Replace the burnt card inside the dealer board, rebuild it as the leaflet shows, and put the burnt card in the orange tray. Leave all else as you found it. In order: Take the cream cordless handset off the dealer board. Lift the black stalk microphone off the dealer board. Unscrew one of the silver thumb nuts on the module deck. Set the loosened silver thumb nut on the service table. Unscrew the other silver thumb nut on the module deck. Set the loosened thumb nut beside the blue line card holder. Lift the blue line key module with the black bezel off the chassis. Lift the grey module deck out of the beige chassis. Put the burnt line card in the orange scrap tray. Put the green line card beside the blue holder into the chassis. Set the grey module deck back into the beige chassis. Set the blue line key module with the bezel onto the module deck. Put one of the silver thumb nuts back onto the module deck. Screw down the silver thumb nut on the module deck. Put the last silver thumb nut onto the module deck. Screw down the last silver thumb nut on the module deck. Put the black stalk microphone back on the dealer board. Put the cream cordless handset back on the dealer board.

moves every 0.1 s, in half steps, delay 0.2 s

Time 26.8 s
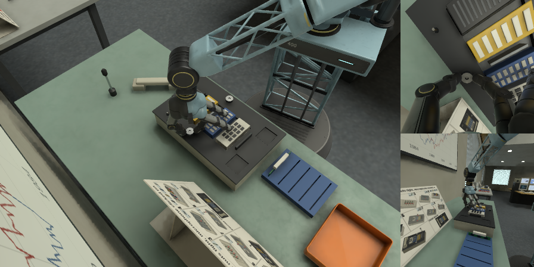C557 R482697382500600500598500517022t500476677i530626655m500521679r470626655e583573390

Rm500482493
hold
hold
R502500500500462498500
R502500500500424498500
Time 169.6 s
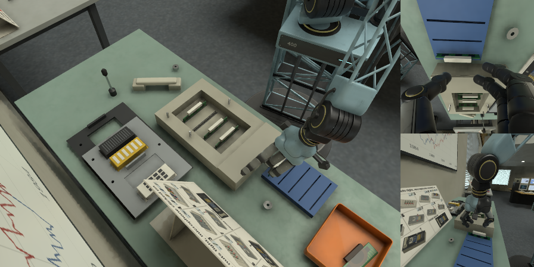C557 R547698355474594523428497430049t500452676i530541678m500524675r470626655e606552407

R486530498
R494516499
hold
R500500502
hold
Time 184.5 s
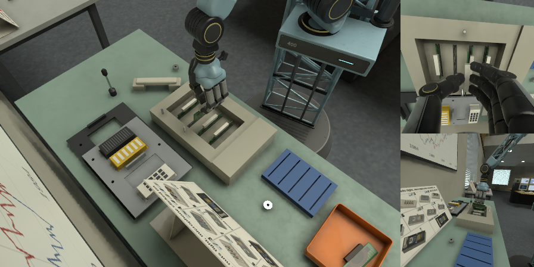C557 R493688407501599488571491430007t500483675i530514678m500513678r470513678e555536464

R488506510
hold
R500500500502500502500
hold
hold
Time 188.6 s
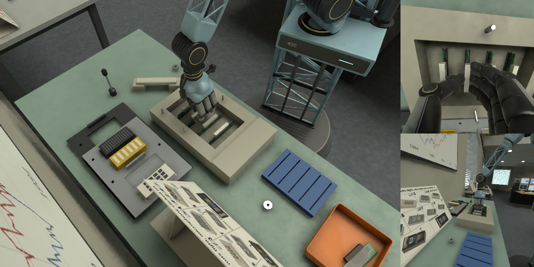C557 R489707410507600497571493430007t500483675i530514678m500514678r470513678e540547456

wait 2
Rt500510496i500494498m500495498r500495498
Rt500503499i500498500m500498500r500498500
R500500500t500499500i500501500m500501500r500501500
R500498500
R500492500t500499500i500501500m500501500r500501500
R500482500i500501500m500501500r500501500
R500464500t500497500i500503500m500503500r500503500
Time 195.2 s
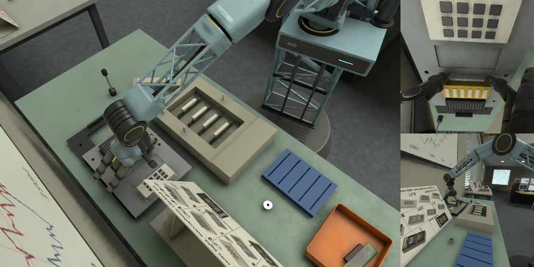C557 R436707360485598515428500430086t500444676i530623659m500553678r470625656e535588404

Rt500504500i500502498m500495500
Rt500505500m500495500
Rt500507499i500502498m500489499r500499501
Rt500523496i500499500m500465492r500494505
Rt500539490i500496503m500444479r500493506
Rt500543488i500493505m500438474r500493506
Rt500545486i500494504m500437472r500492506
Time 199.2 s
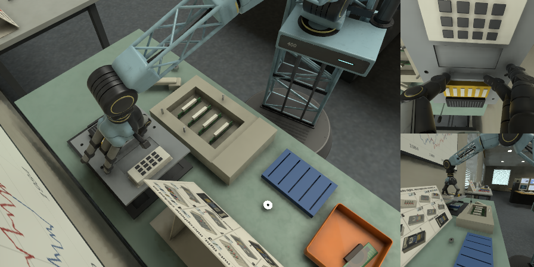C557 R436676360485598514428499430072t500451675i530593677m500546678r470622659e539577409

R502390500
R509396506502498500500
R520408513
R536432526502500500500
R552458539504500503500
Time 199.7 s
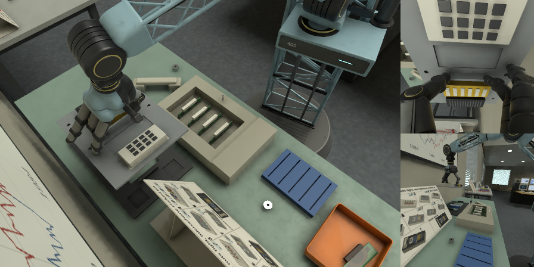C557 R438648361485598514429499430072t500451675i530593677m500546678r470622659e543567415

R572490554e574430528
R587512563503500505500e584426534
R594530570505502505500e583430540
R596536572e576436543
R596540572506500503500
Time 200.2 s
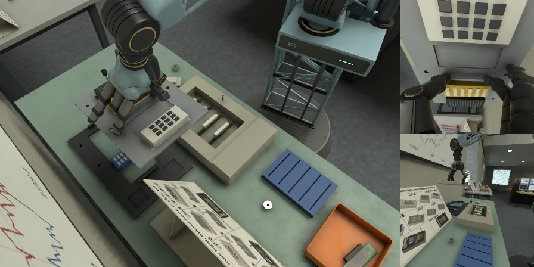C557 R455647375482597517429499430072t500451675i530593677m500546678r470622659e561550424

R596540572
R596542570506500503500
R594544570506500503500
R589552565504500503500
R580560559504500503500
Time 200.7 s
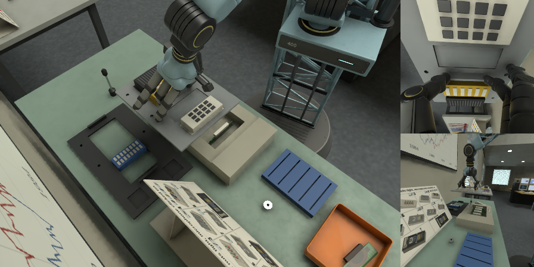C557 R479660393479596519429499430072t500451675i530593677m500546678r470622659e578538435

R563572549
R549578536504500501500
R531574523
R516562513
R506542503
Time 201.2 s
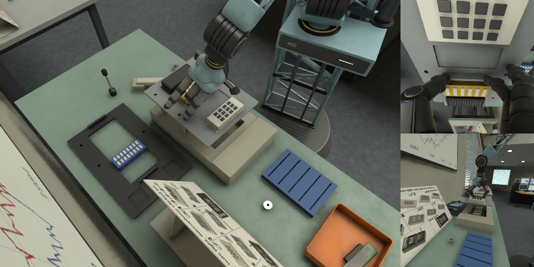C557 R494678404477595521429499430072t500451675i530593677m500546678r470622659e582536436

R502526500
hold
R502500500
hold
hold
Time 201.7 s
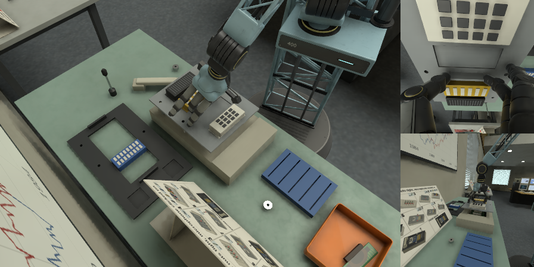C557 R495686405478595521429499430072t500451675i530593677m500546678r470622659e580539432

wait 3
R500496502
R502500502498500502500
R502502502
R502504500498498500500
R500504500498498500500
R500506500
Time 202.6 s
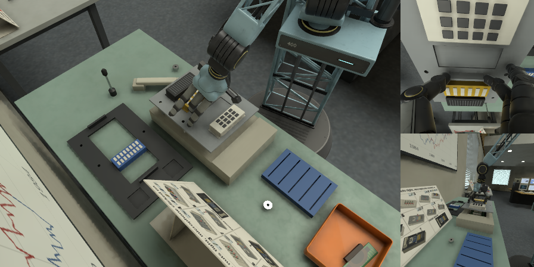C557 R495686405477595520429498430072t500451675i530593677m500546678r470622659e580539432

R502506500
R502508498500500500500
R500508500
R500508500
R502508500
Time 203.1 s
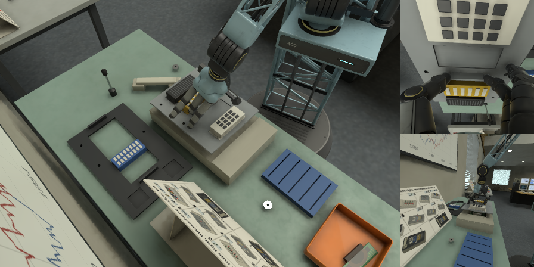C557 R495689405477596519429498429072t500451675i530593677m500546678r470622659e578540431

R502508500
R502506502
R500506502
R500508500
R500508500
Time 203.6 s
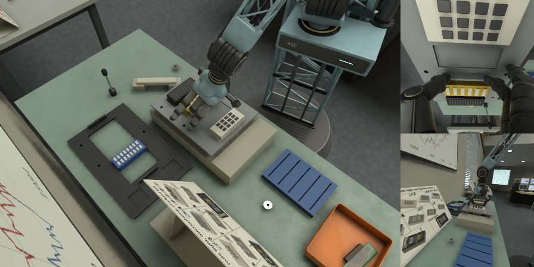C557 R495692405477596519429498429072t500451675i530593677m500546678r470622659e577541429

R500508500
R500508502
R502508500
R502508500
R500508500
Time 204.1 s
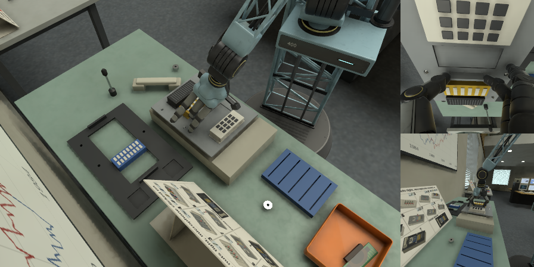C557 R495696405477596519430497429072t500451675i530593677m500546678r470622659e576542427

R500508500
R500506500
R502506500
R502506500
hold
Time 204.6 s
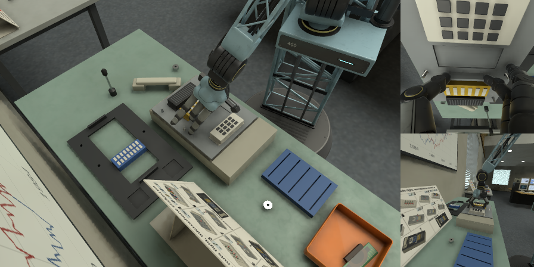C557 R495699405477596519430497429072t500451675i530593677m500546678r470622659e575544425

R500496500
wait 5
R500498500t500527494i500500499m500458488r500503497
Rt500505500i500500499m500492500r500501499
R500496500t500499500i500500501m500500501r500501500
Ri500500501m500501500r500501499
R500496502t500500499
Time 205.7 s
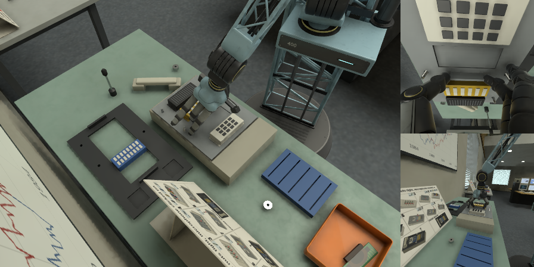C557 R495699405477595519430498429076t500449676i530594677m500548678r470621660e575544425

R500494502t500500499i500499500m500500499r500501500
R500486500t500497500m500503499r500499501
R498478500t500492501i500514492m500507500r500501499
R494464497498500498500t500488501i500519490m500511500r500501499
R483456493t500488500i500520488m500511500r500503497
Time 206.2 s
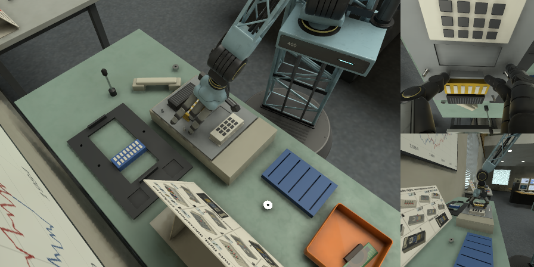C557 R495697405477595519429497429080t500447675i530593677m500551678r470622659e576543426

R459458479497500495500t500489500i500517488m500511500
R433470465495500493500t500490500i500513490m500510500r500504496
R406486454493500491500t500489500i500510492m500511500r500505496
R391496450491502491500t500489500m500511500
R385502445489502490500
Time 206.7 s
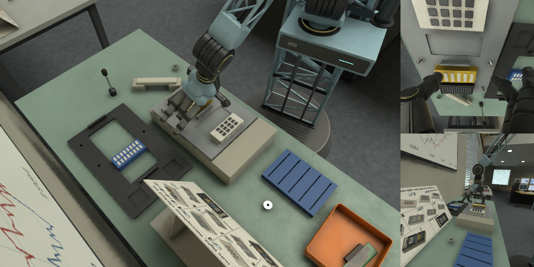C557 R482688399482597516429498429115t500430676i530622660m500568678r470622660e569543430

R384506443490500488500i500502499r500501499
R382508442490500488500
R382510442487500490500
R384512443487500492500
R385514447487500492500i500502498
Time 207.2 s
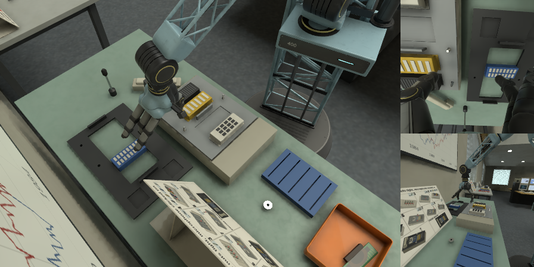C557 R453689384492599509429500430130t500422676i530624658m500576678r470625657e545559425

R393528448489500492500
R408544457491500492500
R434558467493500495500
R459560479
R482550489496500499500
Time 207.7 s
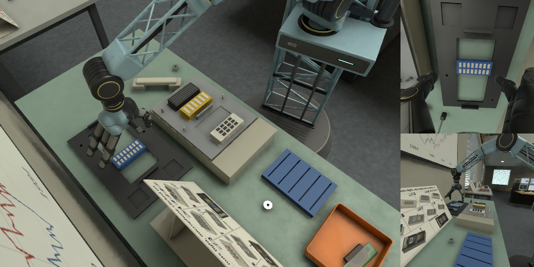C557 R429697372500600502429501430131t500422676i530623659m500576678r470625657e522582422

R492534497
R498516500
hold
hold
hold
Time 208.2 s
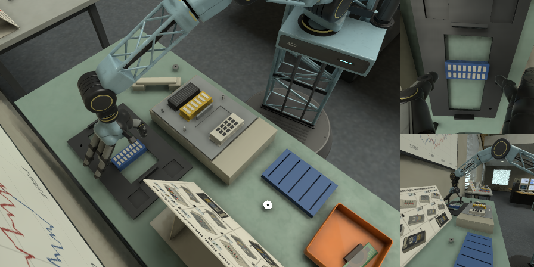C557 R426704371500600500429500430131t500421676i530623659m500576678r470625657e519588421

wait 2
R500508500
R500518500500502502500
R502532500
R502536498
R502534500
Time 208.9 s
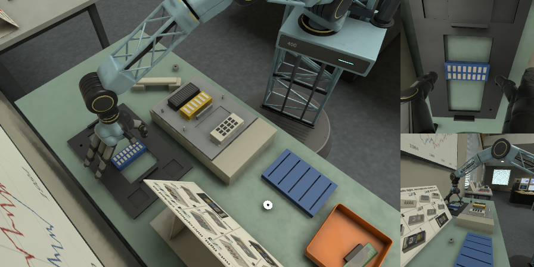C557 R426707371499600500428500430131t500421676i530623659m500576678r470625657e518589420

R500524500
R500512500
hold
hold
hold
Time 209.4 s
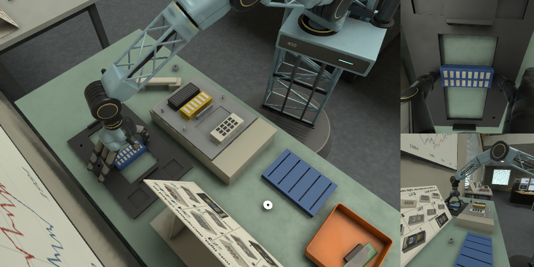C557 R426713371499600500428500430131t500421676i530623659m500576678r470625657e517592419

Rt500502500i500502498m500499500
Rt500506500m500495500
hold
Rm500495500
Rm500495500
Rt500502500m500495500
Rt500497500m500495500
Rt500499500m500499500
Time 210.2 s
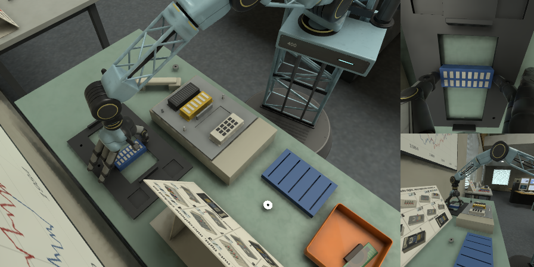C557 R427713371499600500428500430119t500427676i530622659m500569678r470625657e517592419

Rt500513502i500500499m500479501r500496503
Rt500528501i500497502m500458497r500493506
Rt500539499i500494505m500443491r500493506
Rt500537499i500494505r500492506
Rt500539498i500495504m500442489r500492506
Ri500496503r500492506
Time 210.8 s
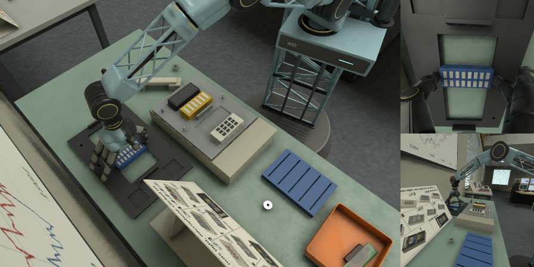C557 R427713371499600500428500430113t500429676i530614666m500565678r470617663e517592419

Ri500496503r500492505
Rr500492505
Ri500498501r500492505
Rr500492505
Rr500493504
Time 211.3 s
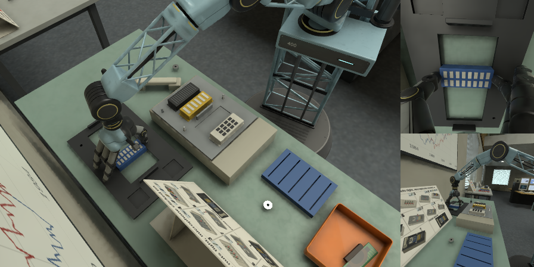C557 R427713371499600500428500430113t500430676i530609670m500566678r470605671e517592419

Ri500497502
Ri500495503
hold
R500496500i500498501r500498501
R500488500i500498501
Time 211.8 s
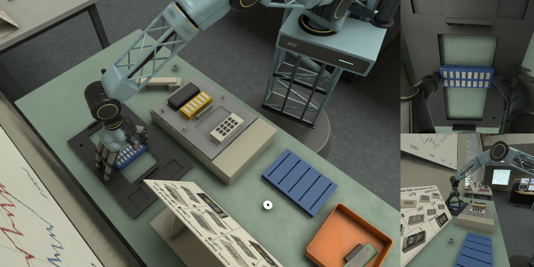C557 R427713371499600500428500430113t500430676i530604673m500566678r470599675e517592419

R500468500
R500446500
R500422500i500498501r500499500
R500402500
R500390502
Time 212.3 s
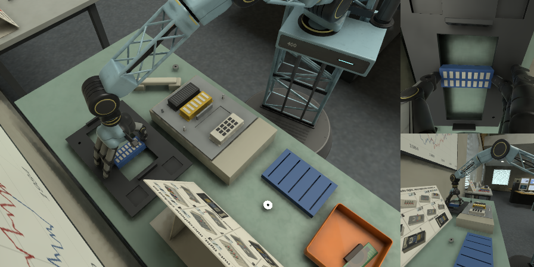C557 R427704371499600500428499430113t500429676i530602673m500565678r470597676e519587421

R500386502i500498501r500498500
R498388500
R500388500500500498500
R500386500
R500388502
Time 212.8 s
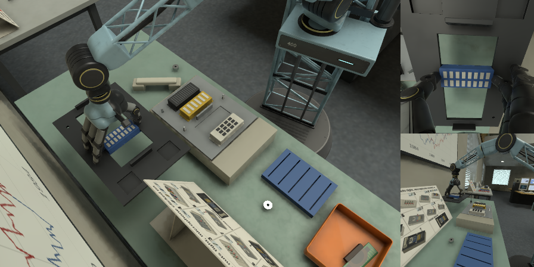C557 R426677371499600500428499431113t500429676i530600675m500565678r470594676e524577425

R500388500
R500388500
R502390500
R508394501
R521412505
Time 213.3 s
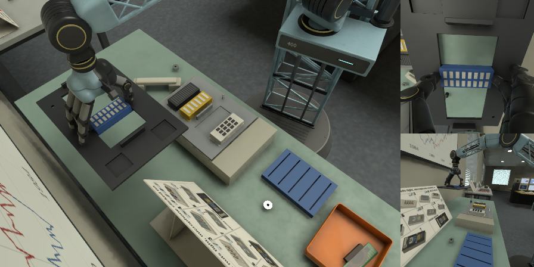C557 R427650371500600500428499431113t500429676i530600675m500565678r470594676e527571428

R539434512e539456508
R559464522
R579492527
R594516533
R603532537
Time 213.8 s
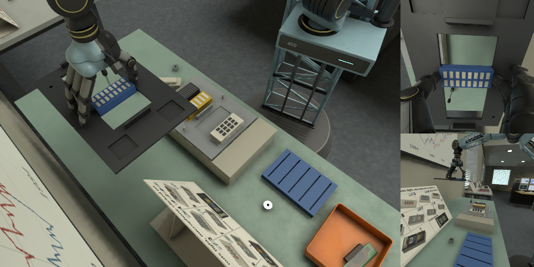C557 R438637375500600500428499431113t500429676i530600675m500565678r470594676e538559432

R607542538502498500500
R607548538
R609548538
R611548540
R611550540
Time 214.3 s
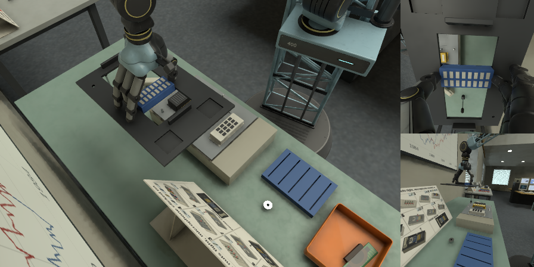C557 R464649384499600500429499430113t500429676i530600675m500565678r470594676e558542441

R609550540
R603554537
R596562534
R584572530
R565580523
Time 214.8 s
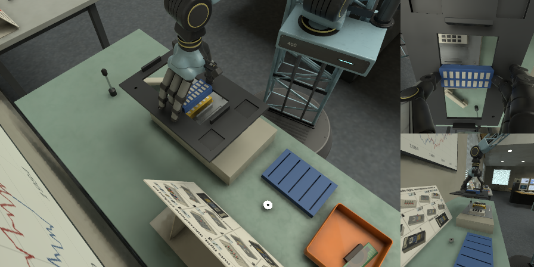C557 R489662393499600500429499430113t500429676i530600675m500565678r470594676e570534449

R546580517
R527574510
R514558504
R506536503
R502518500
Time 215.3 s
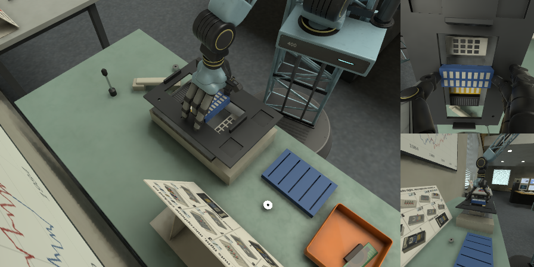C557 R501682397499600500429500430113t500429676i530600675m500565678r470594676e571534447

R500504500
hold
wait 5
R500498500500500502500
R500502500501498504500
R502504500
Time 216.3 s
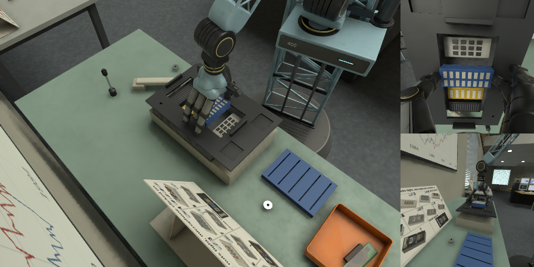C557 R502686397499600500429499430113t500429676i530600675m500565678r470594676e569536445

R502506500501500504500
R500506500
R500508500502500502500
R500508500
R502508500
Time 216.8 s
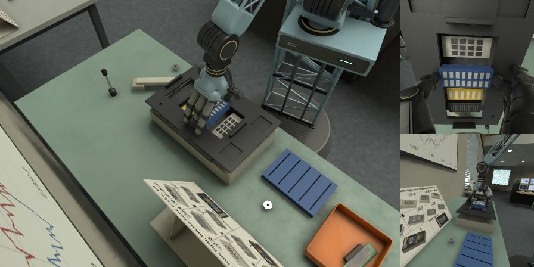C557 R502688397496600501429498430113t500429676i530600675m500565678r470594676e569537443

R502508502
R500508502
R498508500
R500506500
R502506500
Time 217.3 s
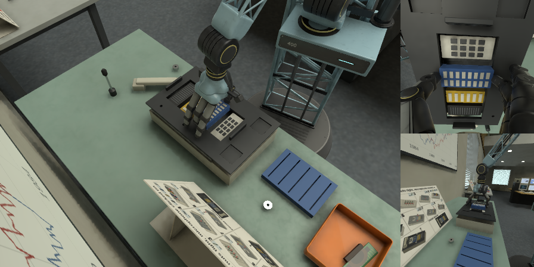C557 R502691397496600502429498429113t500429676i530600675m500565678r470594676e568537442

R502508500
R500510500
R500508500
R500508500
R500508500
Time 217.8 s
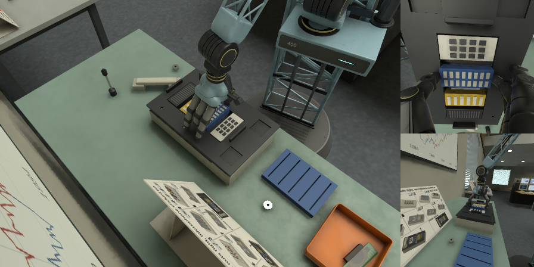C557 R502694397496600502429498429113t500429676i530600675m500565678r470594676e567539440

R500508500
R500506500
R500506502
R500508502
R500508500
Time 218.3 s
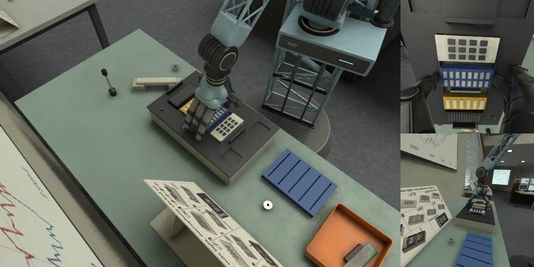C557 R502697397496600501429498429113t500429676i530600675m500565678r470594676e565540439

R500496500
hold
hold
hold
hold
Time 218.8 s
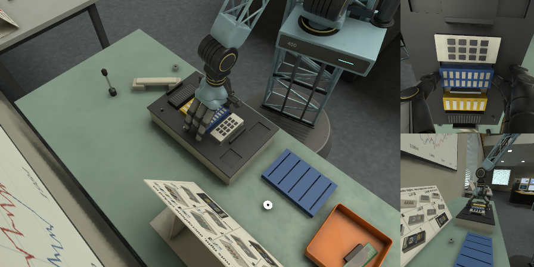C557 R502697397496600502429499429113t500429676i530600675m500565678r470594676e565540439

hold
R500500500t500533499i500499500m500450493
Rt500514501m500478500
Rt500499500i500501500m500500501
Ri500501500m500501500
hold
Rt500500501m500500499
Rt500498500i500501499m500502500r500502499
R500494500t500497501m500503501
R500488500t500497501m500503501
R500476500t500498500i500508496m500503500r500509496
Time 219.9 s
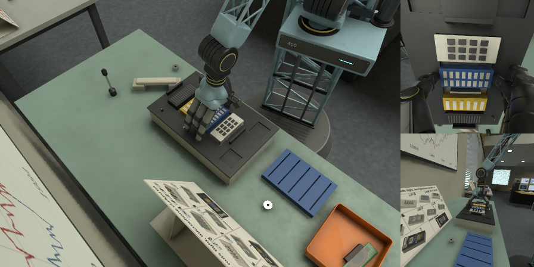C557 R502697397496600502429498429120t500426676i530600675m500569678r470595676e565540439

R500466500t500499500i500515490m500503500r500515492
R500466500i500517488r500521488
R500476500i500512490r500519488
R500488500i500512491r500514490
Rt500500499i500509493r500508494
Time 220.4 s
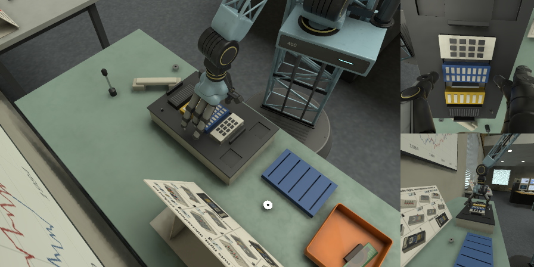C557 R502691397496600501429498430127t500423676i530612667m500574679r470613666e568537442

Ri500508494
Ri500505496r500502498
Ri500504496
hold
Rr500503497
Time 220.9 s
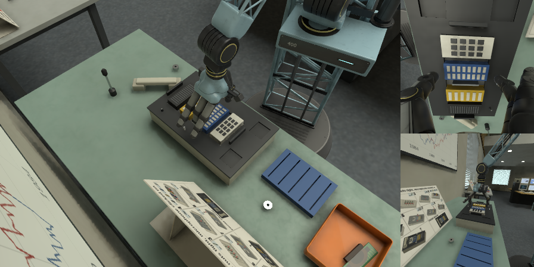C557 R502690397496600501429498430127t500423676i530622660m500574679r470623659e569537442

hold
R502502500
hold
hold
hold
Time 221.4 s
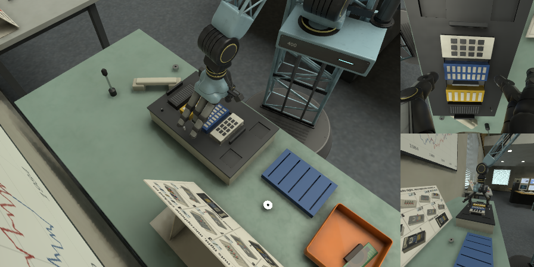C557 R502690397496600502429498430127t500423676i530624657m500574679r470622659e568537442

R503494492500496500500t500503500m500499499r500503497
R509492483500490500500t500507500m500495499
R520492465500478500500t500510500m500492499
R531494446500466498500t500511500m500490500r500503497
R545496422500454498500m500489500
R554500405500444498500t500506500m500489500
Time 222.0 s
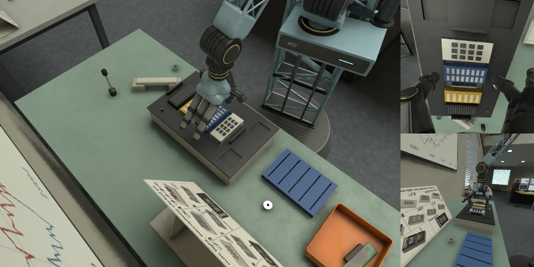C557 R504689394496600501435498424117t500429676i530625657m500569678r470622660e569537442

R562502392500434498500t500505500m500488500
R565502387500430498500t500506500m500489500
R565502385500430498500t500508500m500488500
R565502383498430498500t500509500m500488500
R567504383498430498500t500509500m500488500
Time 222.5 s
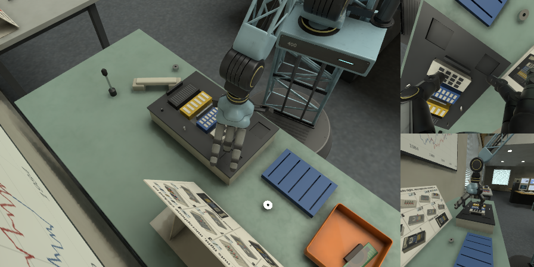C557 R519689367497600501486500401089t500439676i530625657m500551678r470621660e570541433

R565506385498430498500t500509500m500488500
R564510389498432498500t500509500m500489500
R562520392498436498500t500510500m500496500
R553540407498444498500t500511500m500496500
R543560424498454498500t500512500
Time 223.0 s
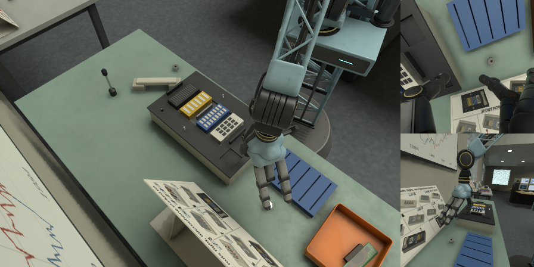C557 R535690338499600500546500411060t500451676i530625657m500534678r470621660e567550420

R526572452498470500500t500503500m500499500
R515570472498484500500t500507499i500497503m500486497r500502498
R508554489498494500500t500501500i500501500m500499500r500504496
R500536498t500505500r500504496
R498516502t500505500i500499500m500498500r500504496
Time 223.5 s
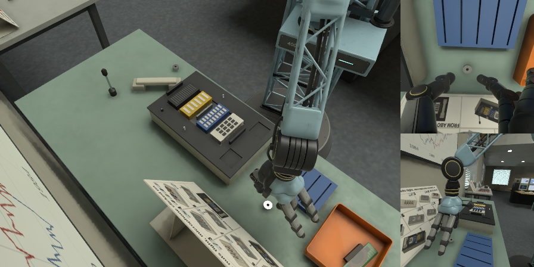C557 R543706324500600500570500429042t500462676i530624658m500527677r470620661e563562408

Rt500503500i500499500m500503501r500505496
Ri500502498
hold
Ri500505496
Ri500505496
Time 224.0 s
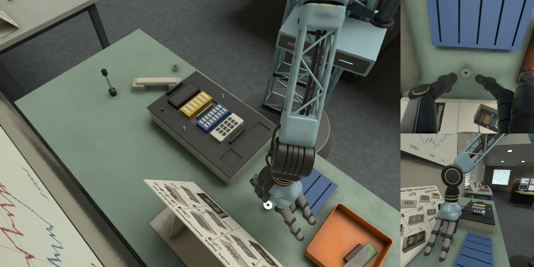C557 R543709323500600499570499429041t500466676i530621661m500530678r470622659e562562407

Ri500502498m500501500
hold
Ri500501499
R500504500t500503500i500502498m500498500
R500510500i500502498m500495499r500501499
